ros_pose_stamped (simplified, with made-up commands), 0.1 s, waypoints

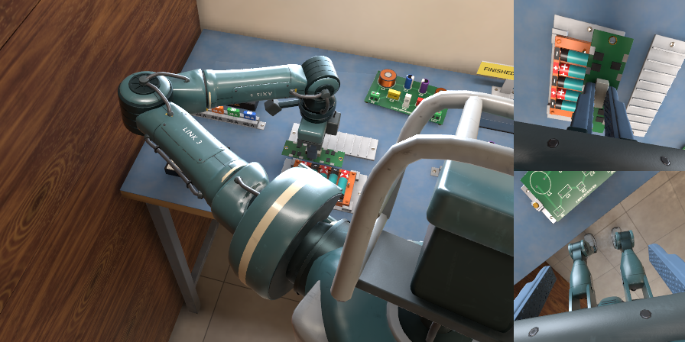R 350 -39 1080, 0 0 -100, 0 -100 0, 110. L 339 373 940, 1 0 -100, 91 41 1, 13. Base. Camera -224 2 1827, 41 39 -82, 65 -76 -4
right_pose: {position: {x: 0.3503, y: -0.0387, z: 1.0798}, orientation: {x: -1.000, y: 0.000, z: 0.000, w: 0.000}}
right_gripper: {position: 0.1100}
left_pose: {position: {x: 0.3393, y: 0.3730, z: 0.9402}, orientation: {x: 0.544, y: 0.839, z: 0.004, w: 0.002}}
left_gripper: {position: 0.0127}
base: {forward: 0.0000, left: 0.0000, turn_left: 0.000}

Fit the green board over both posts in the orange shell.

right_pose: {position: {x: 0.3504, y: -0.0387, z: 1.0797}, orientation: {x: -1.000, y: 0.000, z: 0.000, w: 0.000}}
left_pose: {position: {x: 0.3269, y: 0.3418, z: 0.9269}, orientation: {x: 0.552, y: 0.834, z: 0.003, w: 0.002}}
left_gripper: {position: 0.0071}
base: {forward: 0.0000, left: -0.0001, turn_left: 0.000}
